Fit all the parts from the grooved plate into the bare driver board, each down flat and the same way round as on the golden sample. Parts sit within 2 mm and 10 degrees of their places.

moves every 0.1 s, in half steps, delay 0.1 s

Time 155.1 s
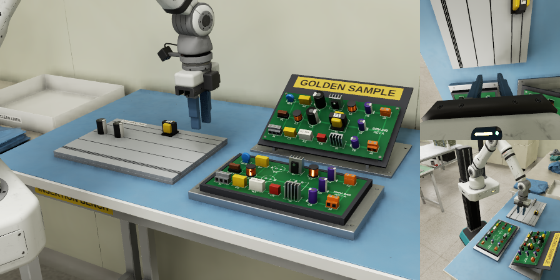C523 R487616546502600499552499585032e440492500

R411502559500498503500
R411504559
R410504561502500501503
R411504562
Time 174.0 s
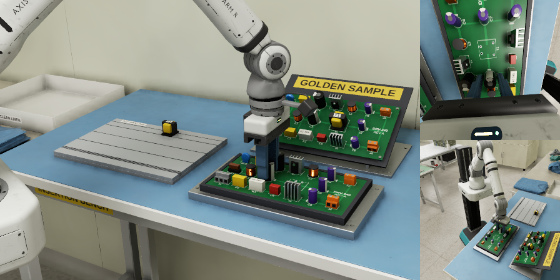C523 R523628505500600500448500415034e464502481

R496450505
R489438514
R469446542
R448464571
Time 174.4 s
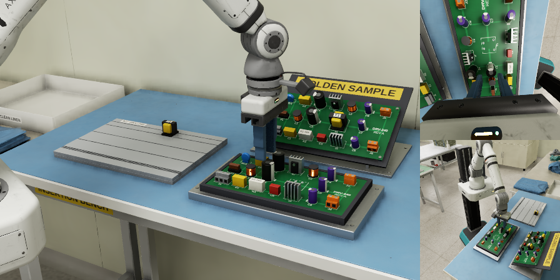C523 R521618508501600500447500415034e459497480

R438484586
R435496589499500502503
R435504589
R434504591502500501505
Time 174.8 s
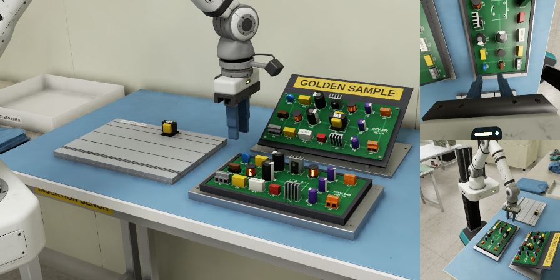C523 R508615526500600499448499415034e451493488

R434506591
R434506591
R434506591500498500500
R434506591
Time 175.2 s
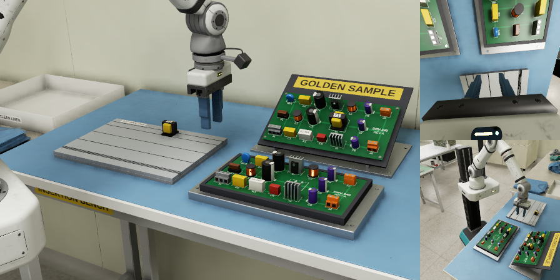C523 R494616546500600500448500415039e444494498

R434506588
R435506589502500501503
R435508589
R438512586501500498504
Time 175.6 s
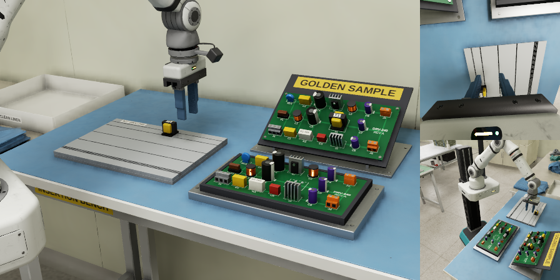C523 R480617565500600500448500414039e438497508

R447518572
R458526556
R475526534
R489524517
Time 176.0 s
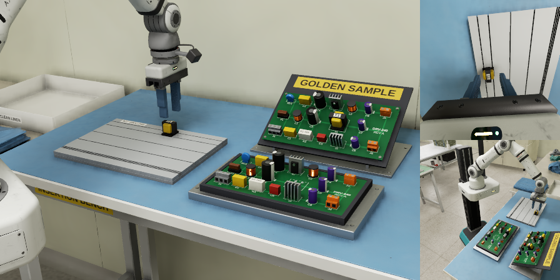C523 R469622579501600500448500414043e433502518

R496514505
hold
hold
hold
hold
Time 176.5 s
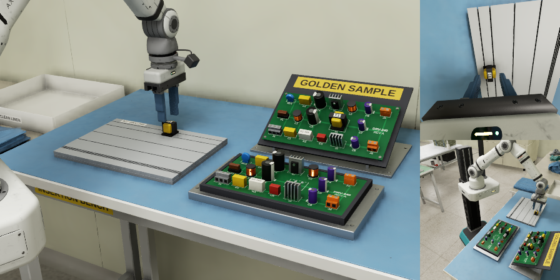C523 R468624580500600500448500414043e432505520

R500510500
R500522500
R500530500
R501532498
R501528498
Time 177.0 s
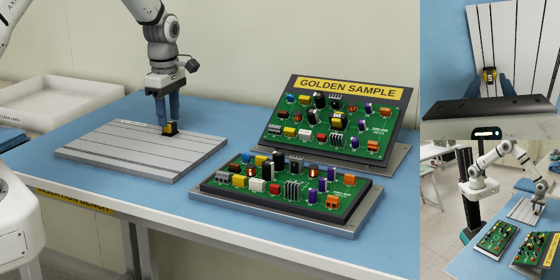C523 R468628580500600500448500414043e433507521

R500518500
R500508500
hold
R500500500
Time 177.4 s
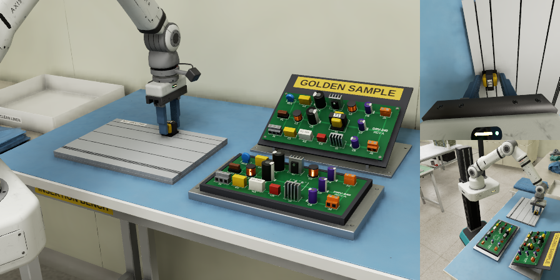C523 R468633580500600500448500414043e434509523

R500500500500500500460
R500500500500500500460
R500498500500500500460
R500498500500500500460
hold
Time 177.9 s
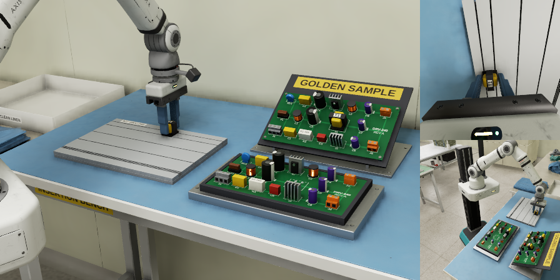C523 R468633580500600500448500414032e434509523

hold
hold
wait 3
R498486499
R498470499
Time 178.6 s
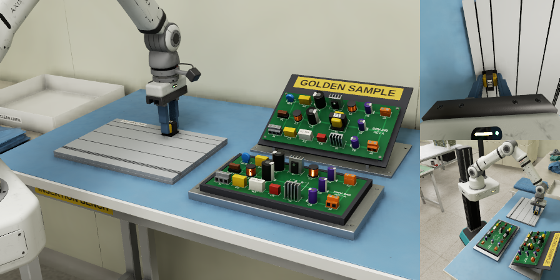C523 R468633580500600500448500414029e434509523

R503448497
R508434491
R526432467
R545440441
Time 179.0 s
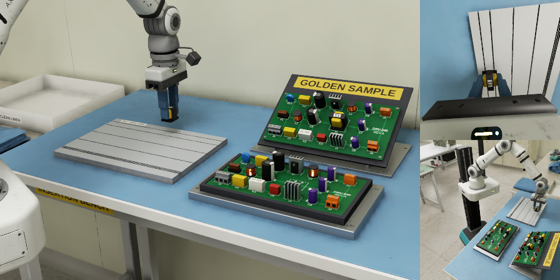C523 R470621579501600500448501414029e433504519

R562458424
R568476416
R569488414
R570492413
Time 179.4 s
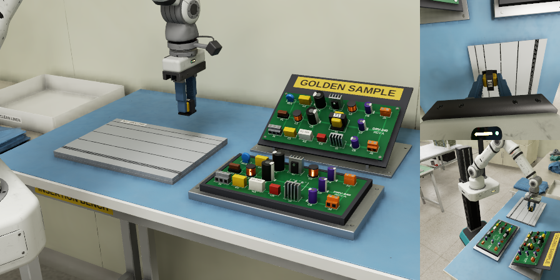C523 R483614562500600500448500414029e437496508

R570492413
R570492413
R569492414
R568492413
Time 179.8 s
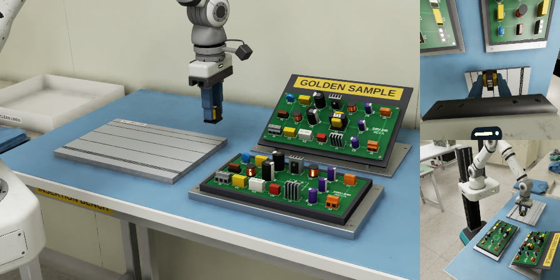C523 R498612544500600500448500414029e443494498

R569492412500500500500
R570492413
R570492413
R569492414
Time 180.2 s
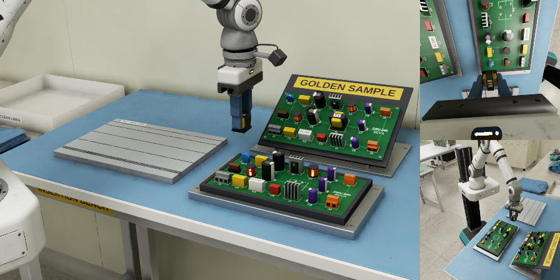C523 R513610525500600501448500414029e450493489

R569492414
R569496414
R568510416
R562526424500502500500
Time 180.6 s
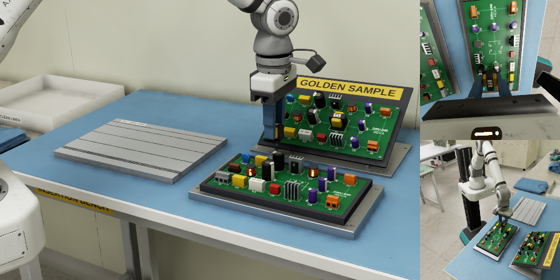C523 R528610507500600500448500414029e458496479

R541546449
R520556475
R505548494
R501530498
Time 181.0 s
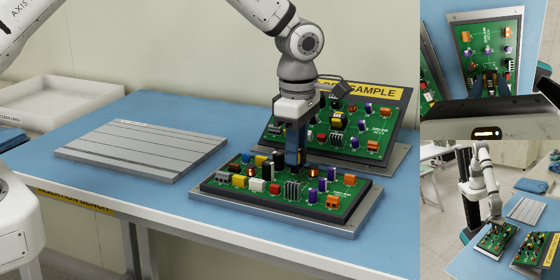C523 R536620497500600500448500415029e466503475

R498514499
hold
hold
hold
hold
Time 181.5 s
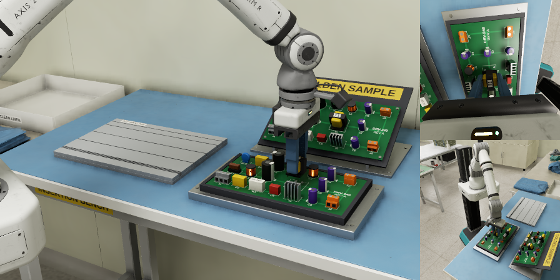C523 R536622497500600500448500415029e468505475

R500506500
R500512500
R500516500
R500516500
R500516500
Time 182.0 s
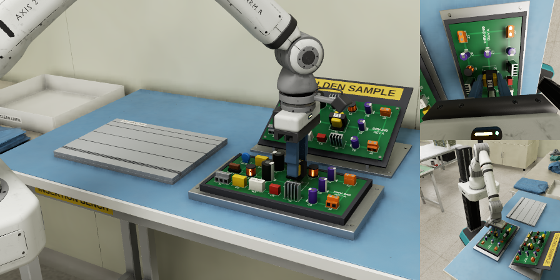C523 R536625497500600500448500415029e468506476

R500514500
hold
R497502500
R498500499
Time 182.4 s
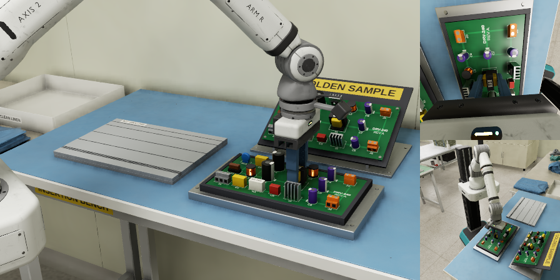C523 R536628497500600500448500415029e470508476

hold
R500504500
R500508500
R500506500
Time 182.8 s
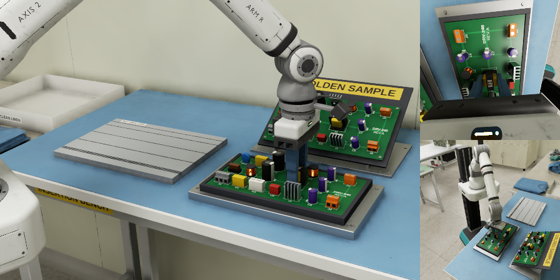C523 R536628497500600500448500415029e470508476

hold
hold
R500502500500500500510
hold
hold
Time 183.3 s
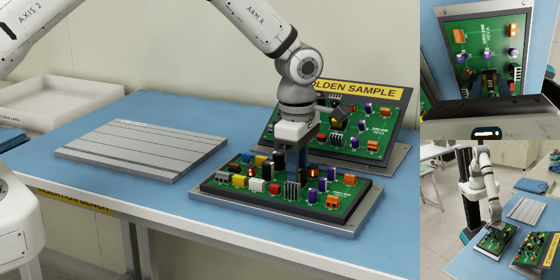C523 R536629497500600500448500415031e470508476

hold
R498492499
R498480499
R498464499
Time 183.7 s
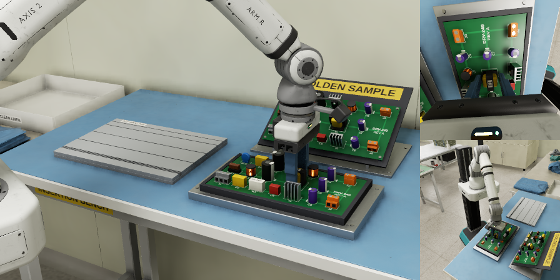C523 R536629497500600500448500415039e470508476

R498446499
R491432492
R474420479
R453426462
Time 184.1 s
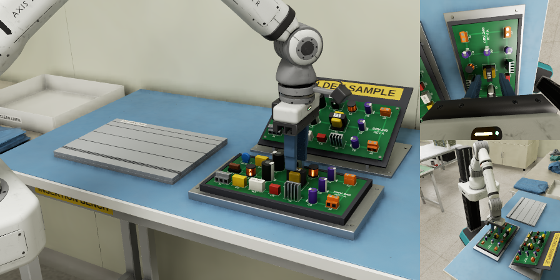C523 R535618497500600500448500415039e465502474

R438442450
R428462442
R425474440
R432480445
